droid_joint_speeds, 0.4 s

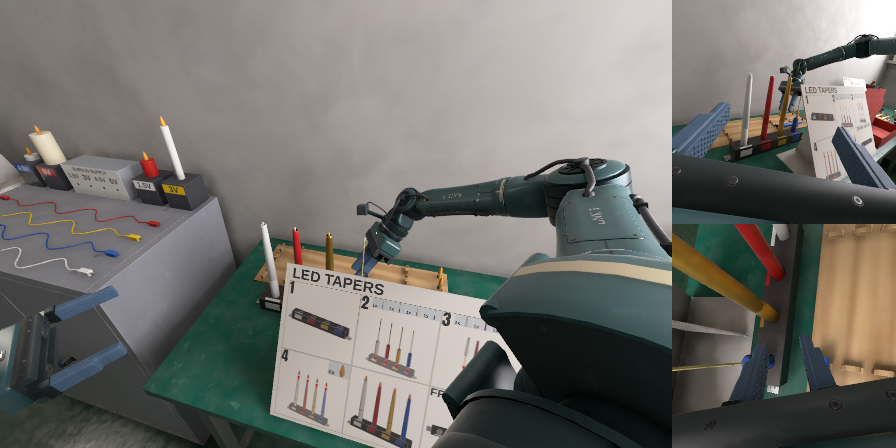R joints 90 76 -118 80 -43 54 -71, 453 -415 129, 21 56 -80, 80 -57 -19, 34. L joints 80 37 -111 74 23 61 -129, 512 41 260, -5 -100 7, -100 5 -5, 110. Torso joints 416. Base. Head -39 34. Camera 98 -56 612, 64 -52 -56, -63 -78 0

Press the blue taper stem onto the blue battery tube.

[0.15, 0.15, -0.13, 0.27, -0.56, -0.27, 1.24, 0.69, 0.00, 0.00, 0.00, 0.00, 0.00, 0.00, 0.00, 0.00, 0.000, 0.000, 0.000, 0.000, 0.00, 0.00]
